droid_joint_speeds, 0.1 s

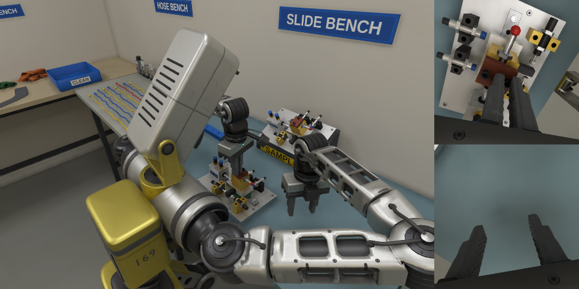R joints 112 53 -97 126 -74 90 14, 340 -180 87, 0 0 -100, 85 -53 0, 50. L joints 99 21 -74 119 -73 103 -159, 294 32 125, 0 0 -100, -99 -16 0, 8. Torso joints 323. Base. Camera -136 -461 659, 49 67 -55, 78 -62 -6

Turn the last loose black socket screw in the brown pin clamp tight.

[0.00, 0.00, 0.00, 0.00, 0.00, 0.00, 0.00, 0.54, -0.01, -0.04, 0.01, -0.05, 0.05, 0.01, 0.00, 0.79, 0.000, 0.000, 0.000, 0.00]
